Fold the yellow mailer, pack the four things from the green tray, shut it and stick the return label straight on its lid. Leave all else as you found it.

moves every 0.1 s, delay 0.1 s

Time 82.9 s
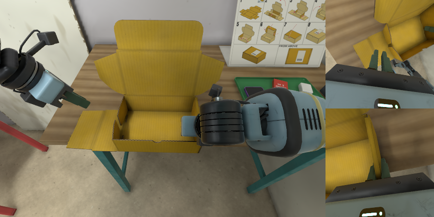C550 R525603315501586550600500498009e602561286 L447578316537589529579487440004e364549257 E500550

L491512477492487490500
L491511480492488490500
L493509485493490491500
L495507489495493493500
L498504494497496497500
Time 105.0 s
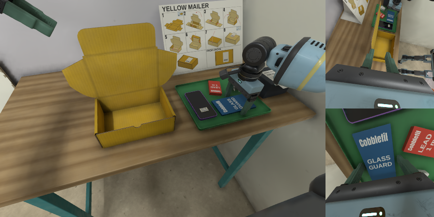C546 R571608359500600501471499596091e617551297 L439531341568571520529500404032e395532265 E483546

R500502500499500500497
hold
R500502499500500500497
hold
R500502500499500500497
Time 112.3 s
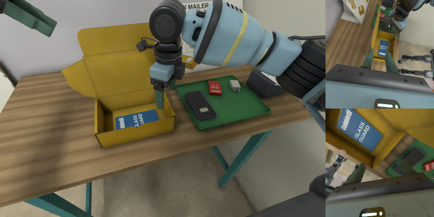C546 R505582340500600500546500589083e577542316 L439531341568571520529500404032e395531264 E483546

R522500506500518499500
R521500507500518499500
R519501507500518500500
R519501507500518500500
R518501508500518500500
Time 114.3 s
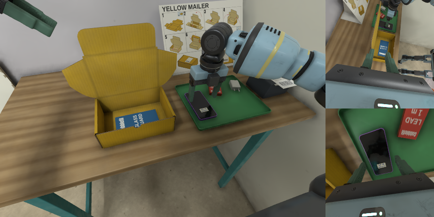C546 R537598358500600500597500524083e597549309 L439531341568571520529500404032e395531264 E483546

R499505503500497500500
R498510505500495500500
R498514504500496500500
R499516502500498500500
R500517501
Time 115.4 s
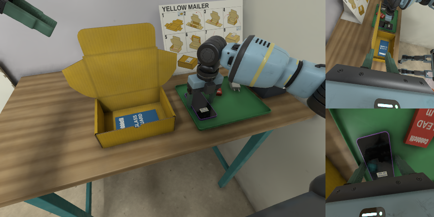C546 R536608359500600500596500529083e596553310 L439531341568571520529500404032e395531264 E483546

R500500500500500500497
hold
R500500500500500500497
hold
R500500500500500500497
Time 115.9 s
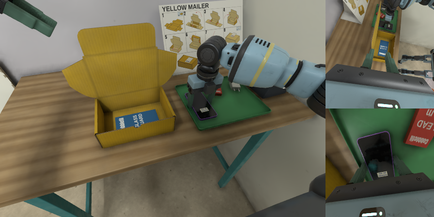C546 R536608359500600500596500529074e596553310 L439531341568571520529500404032e395531264 E483546

hold
R500500500500500500497
hold
R500495500
R500486499
R500475498
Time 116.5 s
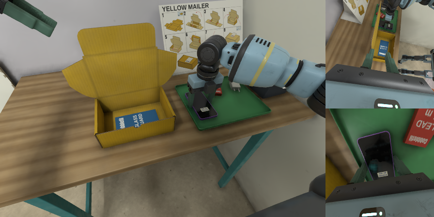C546 R537605359500600500596500529072e596552310 L439531341568571520529500404032e395531264 E483546

R500467496500499500500
R498462492500496500500e503482500
R494458485500492500500e503479500
R489464482500488500500
R486479484500485500500
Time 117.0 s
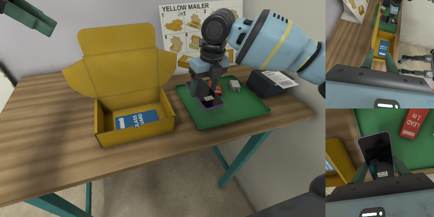C546 R534586353500600500592500539072e597544310 L439531341568571520529500404032e395531264 E483546

R483490488500483500500
R482495489500482500500
R481496490500482500500
R481496490499482500500
R480496490499481500500
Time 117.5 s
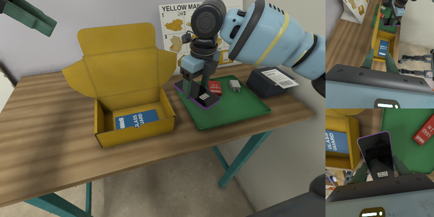C546 R524583347500600500574500567072e591543312 L439531341568571520529500404032e395531264 E483546

R479497490500481500500
R478498490500481500500
R478498491500481500500
R477498492500481500500
R476499492500481500500e481496504
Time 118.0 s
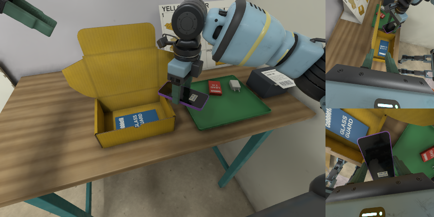C546 R512582342500600500545500589072e583543314 L439531341568571520529500404032e395531264 E483546

R474500493500482500500e478496504
R471501493500482501500e476498504
R469502494500481501500
R469502495500481500500
R468503495500481500500
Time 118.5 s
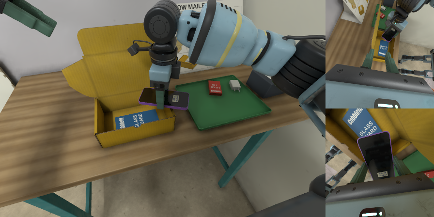C546 R497582339500600500511500599072e569542316 L439531341568571520529500404032e395531264 E483546

R468504495500481500500
R468504496500481500500
R469503496500482501500
R474503497500485501500
R481502498501489500500
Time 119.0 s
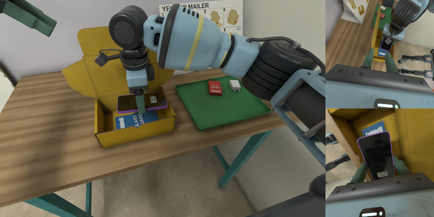C546 R480584337500600499477501597072e554542316 L439531341568571520529500404032e395531264 E483546

R489501499501494500500
hold
hold
R500500500500500500500
hold
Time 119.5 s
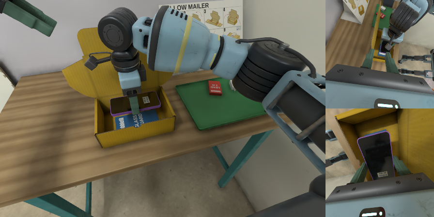C546 R477585337500600500472500596072e551542315 L439531341568571520529500404032e395531264 E483546

hold
R500513500e502503500
R500527500
R500534500
R500534500
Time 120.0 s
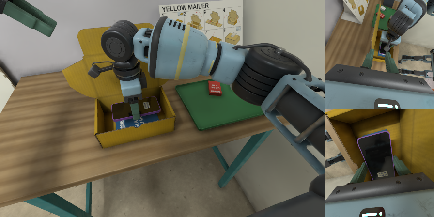C546 R477595337500600500472500596072e551547315 L439531341568571520529500404032e395531264 E483546

R500527500
R500520500
R500513500
R500509499
hold
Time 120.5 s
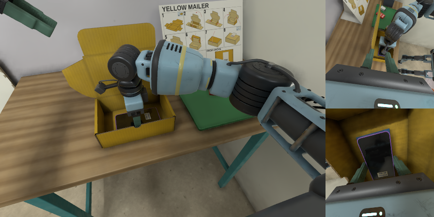C546 R477605337500600500472500596072e551553315 L439531341568571520529500404032e395531264 E483546

R501501500
hold
R500499500
R499499500500500500509
hold
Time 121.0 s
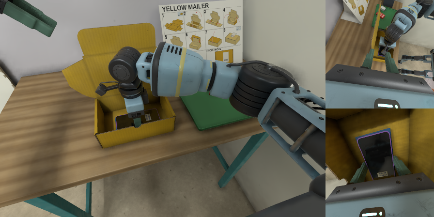C546 R477606337500600500472500596077e551553315 L439531341568571520529500404032e395531264 E483546

R500500500
hold
R501497500
R501479499
R500460498e500477502
R500454498e498472502
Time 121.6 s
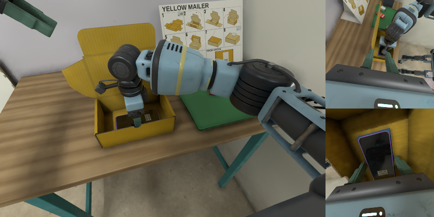C546 R477600336500600500472500596081e552548315 L439531341568571520529500404032e395531264 E483546

R501459498500500500497
R504473498500502500500
R508487499500505500500
R514494501499509500500
R518495503499513500497
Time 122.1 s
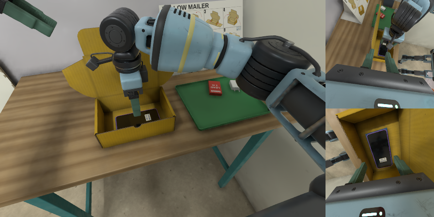C546 R480584335500600500477499597078e555541316 L439531341568571520529500404032e395531264 E483546

R522496503500516500500
R524498503500518499497
R525498504500519499500
R525498505500518500497
R526498506500518500500
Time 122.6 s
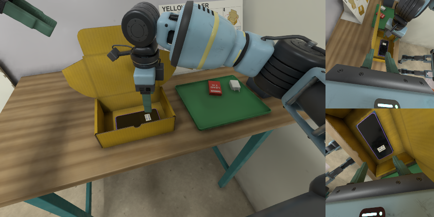C546 R492582337500600500509500600069e567542317 L439531341568571520529500404032e395531264 E483546

R526498506500519500497
R526499506500518500500e523497498
R526500506500518500500
R525499507500518500500
R524500507500517500500
